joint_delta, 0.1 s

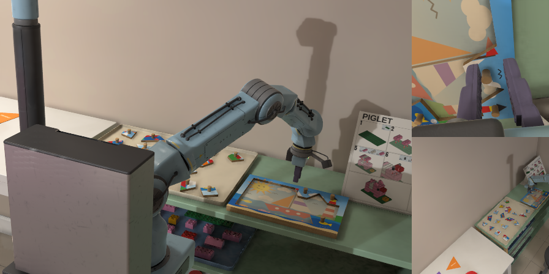R joints 30 63 15 61 -32 68 -124, 674 -260 68, 0 3 -100, 100 -2 0, 22. Torso joints 499. Base. Camera -909 -512 859, 86 32 -39, 37 -93 7

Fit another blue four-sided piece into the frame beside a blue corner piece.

R457493490511544488643500 B500500500
